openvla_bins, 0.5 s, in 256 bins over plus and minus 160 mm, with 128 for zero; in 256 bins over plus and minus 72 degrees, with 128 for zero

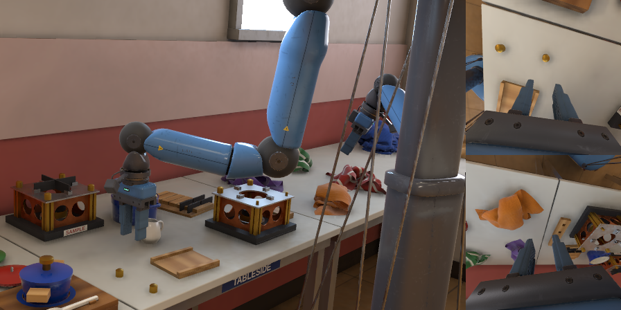R 353 -20 1892, -46 82 35, -35 19 -92, 34. L -232 179 1430, -7 97 23, -80 -19 57, 37. Base. Camera 613, 7 -97 -23

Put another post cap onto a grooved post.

128 128 128 128 128 128 91 110 179 116 126 155 134 100 128 128 128
